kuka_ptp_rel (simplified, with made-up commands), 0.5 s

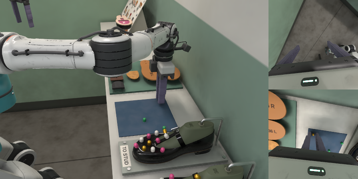R joints 96 61 -104 77 95 -82 55, 507 -451 22, 0 0 -100, -65 -76 0, 21. L joints -43 124 35 78 116 -83 8, 484 471 139, 0 0 -100, 0 -100 0, 128. Torso joints 282. Camera -99 -832 522, 64 54 -55, 64 -76 0

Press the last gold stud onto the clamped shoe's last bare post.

R: PTP_REL {A1 0.05, A2 -0.07, A3 -0.17, A4 -0.12, A5 0.09, A6 0.11, A7 -0.07}
R: GRIP(0.0)
L: PTP_REL {A1 0.02, A2 0.03, A3 0.01, A4 -0.03, A5 0.02, A6 -0.05, A7 -0.01}
